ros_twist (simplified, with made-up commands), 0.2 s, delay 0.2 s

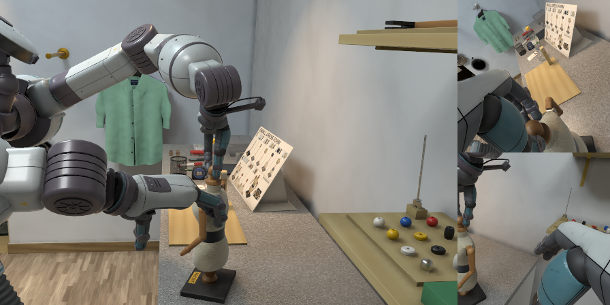R 680 -447 323, 9 52 -85, 88 35 31, 119, tips 21 -14 152, 30 130 154, 6 130 155. L 715 -112 339, 0 -1 -100, 25 -97 1, 25, tips 21 -35 154, 34 -81 155, 9 -82 155. Base. Camera 804 -1164 660, -5 97 -25, 100 7 5

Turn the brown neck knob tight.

right_twist: {linear: {x: 0.000, y: 0.000, z: 0.000}, angular: {x: 0.00, y: 0.00, z: 0.00}}
right_gripper: {position: 0.119}
right_thumb: {thumb_x: 0.000, thumb_y: 0.000, thumb_z: 0.000}
right_index: {index_x: 0.000, index_y: 0.000, index_z: 0.000}
right_middle: {middle_x: 0.000, middle_y: 0.000, middle_z: 0.000}
left_twist: {linear: {x: 0.000, y: 0.000, z: 0.000}, angular: {x: 0.00, y: 0.00, z: 0.00}}
left_gripper: {position: 0.009}
left_thumb: {thumb_x: 0.004, thumb_y: -0.025, thumb_z: -0.003}
left_index: {index_x: 0.002, index_y: 0.016, index_z: 0.000}
left_middle: {middle_x: 0.000, middle_y: 0.007, middle_z: -0.001}
cmd_vel: {linear: {x: 0.000, y: 0.000}, angular: {z: 0.00}}
